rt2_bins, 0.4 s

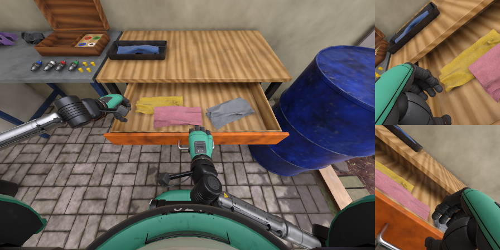R 352 -23 812, 48 0 -88, 88 2 48, 30, tips 15 25 124, 21 69 125, 4 70 125, -12 70 122, -28 72 109. L 461 257 840, 15 -1 -99, -99 0 -15, 39, tips 15 -20 125, 21 -74 125, 4 -74 125, -13 -75 122, -28 -76 109. Base. Head 0 49. Camera 141 0 1256, 54 0 -84, 0 -100 0

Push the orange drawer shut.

0 127 128 110 128 126 128 173 128 127 128 128 128 128 128 128 128 128 128 128 127 129 128 128 128 128 128 128 128 150 128 128 128 128 128 128 128 128 128 128 128 128 128 128 128 128 128 128 128 128
